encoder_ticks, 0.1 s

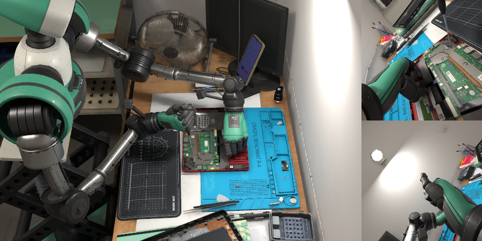R joints 11 12 -54 107 77 67 8, 463 1 228, 81 43 39, 40 -90 16, 0, tips 54 100 77, 23 46 56, 5 45 53, -13 42 46, -29 41 43. L joints 53 4 -34 57 60 -81 -68, 555 -10 10, 0 1 -100, 6 100 1, 1, tips 18 -35 106, 18 -59 108, 7 -43 74, -10 -40 65, -21 -39 59. Torso joints 226. Base. Camera 439 -1182 1246, -2 73 -68, 100 -3 -6
2175,2188,1428,3264,2922,2812,2135,0,54,100,77,23,46,56,5,45,53,-13,42,46,-29,41,43,2656,2090,1660,2699,2726,1122,1270,1,18,-35,106,18,-59,108,7,-43,74,-10,-40,65,-21,-39,59,226,0,0,2048

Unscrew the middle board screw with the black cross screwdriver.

2196,2040,1454,3130,2851,2996,2056,0,55,100,77,23,48,55,5,47,52,-13,44,46,-29,42,43,2655,2088,1657,2689,2722,1127,1266,3,18,-35,106,17,-62,111,6,-44,75,-10,-40,66,-21,-38,59,226,0,0,2048
